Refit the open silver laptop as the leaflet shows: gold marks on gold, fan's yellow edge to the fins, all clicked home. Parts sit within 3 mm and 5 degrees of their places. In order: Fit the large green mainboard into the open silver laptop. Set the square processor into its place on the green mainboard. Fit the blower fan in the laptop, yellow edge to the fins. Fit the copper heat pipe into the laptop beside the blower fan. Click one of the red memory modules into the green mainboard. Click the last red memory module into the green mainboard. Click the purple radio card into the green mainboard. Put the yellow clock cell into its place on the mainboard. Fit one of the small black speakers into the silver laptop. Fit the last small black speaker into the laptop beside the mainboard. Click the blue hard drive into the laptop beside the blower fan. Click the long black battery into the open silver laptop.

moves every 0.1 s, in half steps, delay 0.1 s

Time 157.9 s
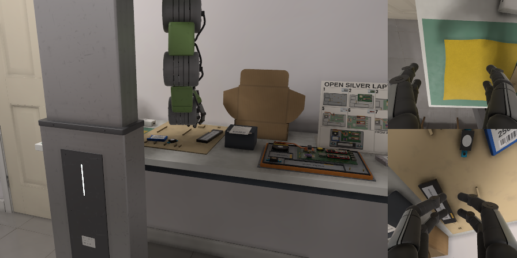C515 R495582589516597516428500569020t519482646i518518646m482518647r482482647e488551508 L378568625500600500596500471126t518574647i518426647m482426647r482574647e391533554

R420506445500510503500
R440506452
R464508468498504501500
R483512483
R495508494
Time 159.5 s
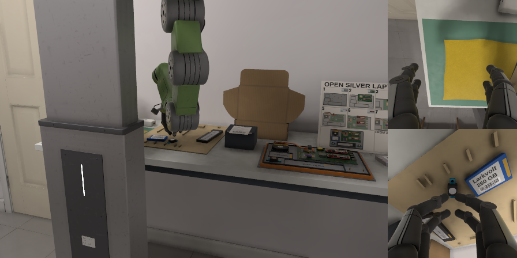C515 R477589578517597515432500574009t519487645i518512644m482511644r482489644e488554499 L378568625500600500596500471126t518574647i518426647m482426647r482574647e391533554

R500514500t500500501i500499500m500499500r500501500
R500512500t500494503i500508504m500509504r500491504
R502508499m500509504
R500504497
Ri500507503
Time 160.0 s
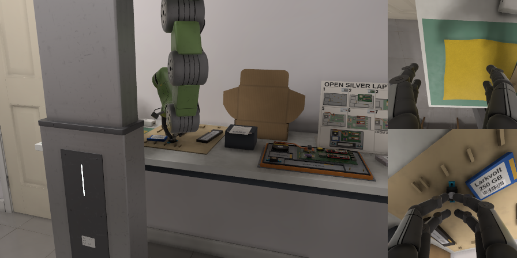C515 R477593578516597515433499574007t519486646i518509644m482512646r482488646e488555498 L378567625500600500596500471126t518574647i518426647m482426647r482574647e391533554

Ri500509503
Ri500510504
Rt500502500i500505503m500498500r500503500
R500502497t500504500i500501503m500495500r500505500
Ri500500502
Rt500504500i500499502m500495500r500505500
Rt500504500i500498501m500495500r500505500
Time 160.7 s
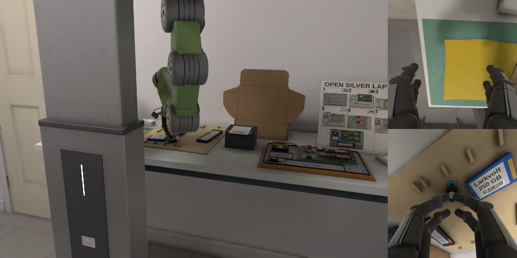C515 R477593578516598515433499574005t519488646i518509645m482511647r482489647e488555498 L378568625500600500596500471126t518574647i518426647m482426647r482574647e391533554

Rt500504500m500495500r500505500
R502504496500500497500t500499500i500498501m500495500r500505500
R502504496i500498502
Ri500498501
Rt500503499i500499500m500495498r500505498
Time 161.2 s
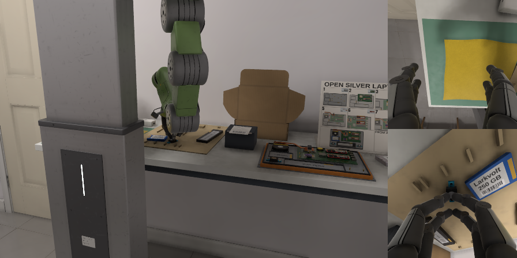C515 R477592578516597516433499574001t519489647i518507645m482507647r482493647e488555498 L378567625500600500596500471126t518574647i518426647m482426647r482574647e391533554

Rt500508497i500494497m500489495r500511495
R503502495t500512495i500489494m500483491r500517491
R502496496t500513494i500488493m500482490r500518490
R500488497i500489495
R500480497500500500500t500509496i500491495m500484492r500516492
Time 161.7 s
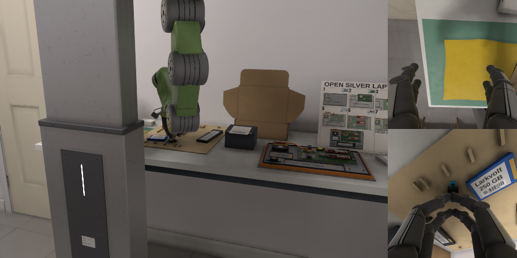C515 R477592578517597515433500574000t519492646i518503644m482505647r482495647e488555498 L378567625500600500596500471126t518574647i518426647m482426647r482574647e391533554

R500474497t500510496i500489495m500483491r500517491
R502470499
R502470499
R500474497m500482491r500518491
R500482497i500488494
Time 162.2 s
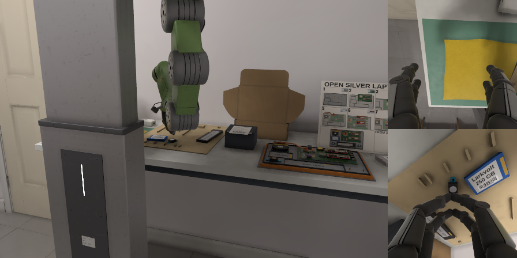C515 R478586578517597516433500574000t519493646i518504645m482505647r482495647e487553500 L378567625500600500596500471126t518574647i518426647m482426647r482574647e391533554

R499488498t500503498i500497499m500492496r500509496
Rt500501499i500501500m500495497r500505497
Rt500501499
hold
Ri500499500m500495498r500505498
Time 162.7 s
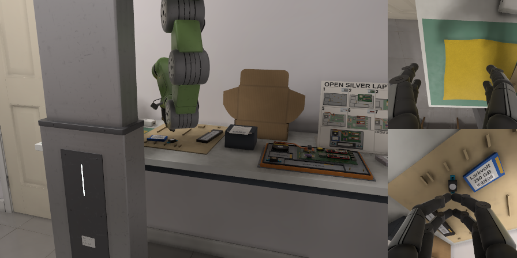C515 R477583578517597515433500574000t519492646i518506645m482506646r482494647e487552500 L378567625500600500596500471126t518574647i518426647m482426647r482574647e391533554

hold
Ri500498500
R502500499r500505498
R502506499t499500500i500501500m500499499r500501499
R502512499t500496501i500506501m500506500r500494500
Rt500494501i500509501m500510500r500490500
R500502497i500508501m500510500r500490500
R500500497m500506500r500494500
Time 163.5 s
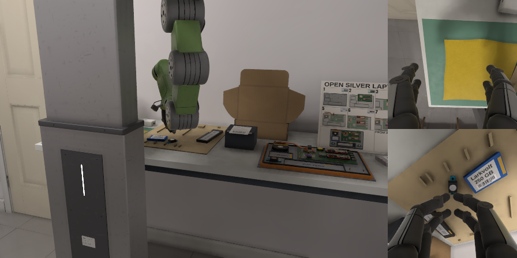C515 R477585578517597515433500574008t518487647i518511646m482512646r482488646e487553500 L378567625500600500596500471126t518574647i518426647m482426647r482574647e391533554

hold
Rt500499500
Rm500499500
Rr500501500
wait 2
R499514498500502500500r500501500
R499530498
R500534500500502500500
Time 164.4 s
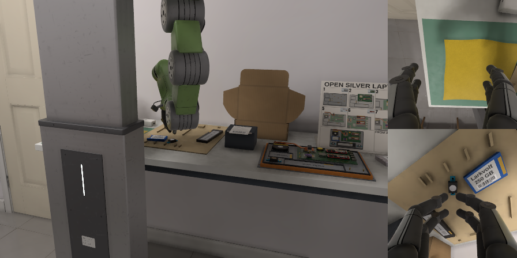C515 R477586578517597515434500575014t518485647i518515647m482515646r482485646e487553500 L378567625500600500596500471126t518574647i518426647m482426647r482574647e391533554

R500528500
R499520498
R500512497
hold
R502502499
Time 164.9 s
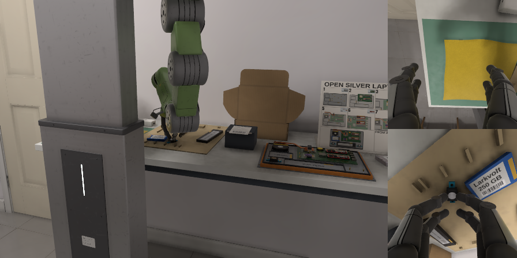C515 R477593578517597515434500575014t518485647i518515647m482515646r482485646e488555499 L378568625500600500596500471126t518574647i518426647m482426647r482574647e391533554

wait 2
Rm500498500r500502500
Rm500496500r500504500
Rr500504500
Rm500496500r500505500
Rm500496500r500505500
